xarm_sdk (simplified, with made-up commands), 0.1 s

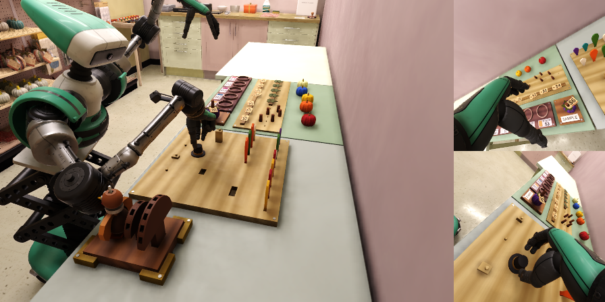R 526 -146 51, 0 0 -100, 25 97 0, 40, tips 15 19 124, 24 74 125, 6 74 125, -10 40 66, -22 39 60. L 520 196 312, 0 0 -100, -100 0 0, 96, tips 15 12 123, 21 -106 124, 4 -106 125, -13 -107 122, -28 -104 102. Base. Camera 600 -956 502, 2 86 -52, 100 -1 2
right.set_servo_cartesian([525.6, -146.0, 50.9, -179.8, 0.1, 165.5])
right.set_gripper_position(352)
right.move_thumb(14.9, 19.4, 124.3)
right.move_index(23.6, 74.0, 125.3)
right.move_middle(6.2, 74.4, 125.2)
right.move_ring(-9.6, 40.3, 66.2)
right.move_little(-21.6, 39.1, 59.9)
left.set_servo_cartesian([519.6, 196.4, 311.8, 179.9, 0.0, -89.9])
left.set_gripper_position(850)
left.move_thumb(15.1, 12.0, 123.1)
left.move_index(21.1, -105.7, 124.2)
left.move_middle(4.0, -106.2, 125.3)
left.move_ring(-12.5, -106.9, 121.5)
left.move_little(-28.1, -104.4, 102.2)
base.move(0.0, 0.0, 0.0)

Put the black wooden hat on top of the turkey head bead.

right.set_servo_cartesian([525.0, -147.1, 47.1, -179.9, 0.1, 165.5])
right.set_gripper_position(354)
right.move_thumb(15.1, 19.4, 124.1)
right.move_index(23.6, 74.0, 125.4)
right.move_middle(6.2, 74.5, 125.1)
right.move_ring(-9.7, 40.2, 65.5)
right.move_little(-21.4, 39.1, 60.0)
left.set_servo_cartesian([519.4, 196.1, 312.0, 180.0, 0.0, -89.9])
base.move(0.1, 0.1, 0.0)
